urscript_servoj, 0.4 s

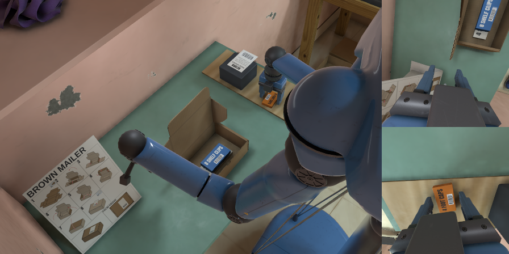R joints 19 3 82 0 -86 -111, 429 -334 31, -1 1 -100, 100 4 -1, 66. L joints 9 15 94 14 -100 -97, 560 234 194, 18 -22 -96, -98 2 -19, 52. Torso joints 814. Base. Camera 23 555 1195, 41 -41 -81, -80 -60 -10
servoj([0.3276, 0.0520, 1.4360, 0.0029, -1.4941, -1.9422]) # right
rq_move(76) # right
servoj([0.1517, 0.2704, 1.6380, 0.2498, -1.7524, -1.6985]) # left
rq_move(115) # left
set_torso([0.814])
set_base([0.000, 0.000, 0.0000])

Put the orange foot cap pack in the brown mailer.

servoj([0.3294, 0.0553, 1.4072, 0.0028, -1.4661, -1.9442]) # right
rq_move(85) # right
set_base([0.000, 0.000, 0.0003])
